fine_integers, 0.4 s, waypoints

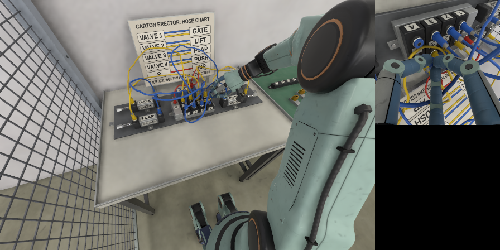R 505 -76 129, 35 59 -73, 37 63 68, 8, tips 0 -18 147, 7 -3 143, -10 3 146. Base. Head -17 53. Camera 52 188 553, 58 -18 -80, -29 -96 0
50520,-7551,12890,7237,26574,10488,774,0,-1760,14669,678,-294,14286,-1030,258,14551,0,0,0,-2973,9231

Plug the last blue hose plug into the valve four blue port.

50612,-7612,12917,5981,27174,10718,0,0,-1753,14669,-743,-312,13507,240,-70,13945,16,8,2,-2971,9224
